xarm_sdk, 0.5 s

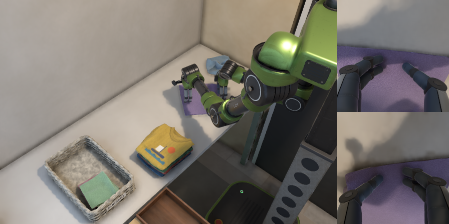R 463 -232 842, -2 2 -100, -73 68 2, 36, tips 0 -27 146, 12 26 147, -12 26 147. L 597 -94 841, -2 1 -100, 73 -69 -2, 36, tips 0 27 146, 12 -26 147, -12 -26 147. Base. Camera -140 978 2050, 44 -54 -72, -77 -64 1
right.set_servo_cartesian([463.5, -232.2, 841.5, 178.6, -0.1, -132.9])
right.set_gripper_position(245)
right.move_thumb(0.0, -27.3, 145.9)
right.move_index(11.5, 26.2, 147.0)
right.move_middle(-11.5, 26.0, 146.7)
left.set_servo_cartesian([596.6, -93.9, 841.1, -178.9, 0.2, 46.5])
left.set_gripper_position(245)
left.move_thumb(0.0, 27.2, 145.7)
left.move_index(11.5, -26.3, 147.0)
left.move_middle(-11.5, -26.1, 146.9)
base.move(0.0, 0.0, 0.0)

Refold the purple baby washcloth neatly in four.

right.set_servo_cartesian([463.4, -232.2, 837.5, 178.6, -0.1, -132.9])
right.set_gripper_position(229)
right.move_thumb(0.0, -24.4, 145.2)
right.move_index(11.5, 23.9, 146.4)
right.move_middle(-11.5, 24.7, 146.1)
left.set_servo_cartesian([596.5, -93.9, 837.0, -179.0, 0.3, 46.5])
left.set_gripper_position(243)
left.move_thumb(0.0, 26.0, 145.0)
left.move_index(11.5, -26.1, 146.1)
left.move_middle(-11.5, -24.3, 145.7)
base.move(0.0, -0.1, 0.0)
